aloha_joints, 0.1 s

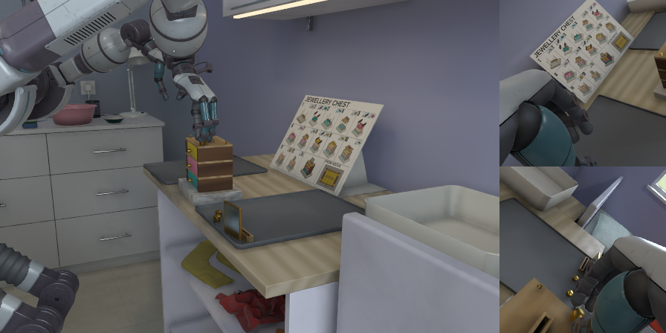R joints 158 14 -112 117 103 -104 160, 583 6 193, -2 -6 -100, 37 -93 5, 15, tips 19 40 153, 34 74 154, 9 78 155. L joints 149 102 -86 137 91 -75 24, 501 412 270, 5 -1 -100, -97 23 -5, 28, tips 22 -34 153, 34 -83 155, 9 -82 154. Torso joints 290. Base. Camera 529 -1208 388, 15 96 -23, 99 -15 0
[2.595, 1.772, -1.498, 2.387, 1.582, -1.302, 0.420, 0.24, 0.022, -0.034, 0.153, 0.034, -0.083, 0.155, 0.009, -0.082, 0.154, 2.755, 0.239, -1.950, 2.037, 1.795, -1.816, 2.792, 0.13, 0.019, 0.040, 0.153, 0.034, 0.074, 0.154, 0.009, 0.078, 0.155, 0.290, 0.000, 0.000, 0.000]

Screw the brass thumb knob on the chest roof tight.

[2.596, 1.771, -1.498, 2.388, 1.581, -1.303, 0.422, 0.24, 0.022, -0.034, 0.153, 0.034, -0.083, 0.155, 0.009, -0.082, 0.154, 2.776, 0.268, -1.931, 2.052, 1.787, -1.821, 2.748, 0.21, 0.021, 0.036, 0.154, 0.034, 0.081, 0.155, 0.009, 0.081, 0.154, 0.290, 0.000, 0.000, 0.000]
